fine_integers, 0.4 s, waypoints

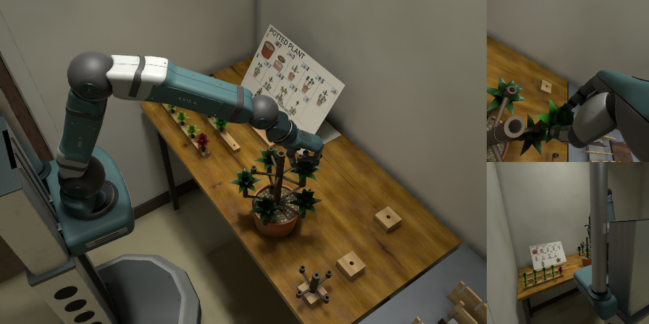R 576 -243 1086, -1 -9 -100, 94 -33 2, 16, tips 16 26 124, 15 68 125, 6 45 63. Base. Camera 104 -806 1976, 29 56 -77, 88 -47 0
57621,-24312,108597,25111,17711,-977,1576,1630,2603,12406,1527,6819,12522,624,4540,6269,0,0,0

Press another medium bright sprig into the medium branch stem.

57596,-24335,108660,25115,17728,-976,2951,1502,1691,12417,1523,7659,12536,624,4439,7164,-2,-1,3
